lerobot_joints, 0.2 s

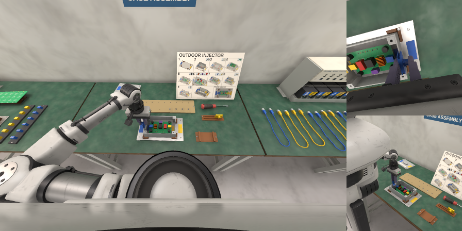R joints -90 88 95 127 -87 -87 144, 582 171 71, -1 -1 -100, 2 100 -1, 19. Torso joints 647. Base. Head 0 55. Camera 242 0 628, 57 0 -82, 0 -100 0
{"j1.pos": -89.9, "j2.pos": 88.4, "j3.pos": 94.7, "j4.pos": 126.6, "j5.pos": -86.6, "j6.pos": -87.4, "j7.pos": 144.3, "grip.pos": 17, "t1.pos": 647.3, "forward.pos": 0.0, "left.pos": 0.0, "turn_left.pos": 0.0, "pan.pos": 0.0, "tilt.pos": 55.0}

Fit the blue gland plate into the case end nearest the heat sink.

{"j1.pos": -89.6, "j2.pos": 88.3, "j3.pos": 94.8, "j4.pos": 126.3, "j5.pos": -86.5, "j6.pos": -87.4, "j7.pos": 144.2, "grip.pos": 0, "t1.pos": 647.4, "forward.pos": -0.1, "left.pos": -0.1, "turn_left.pos": 0.0, "pan.pos": 0.0, "tilt.pos": 54.9}
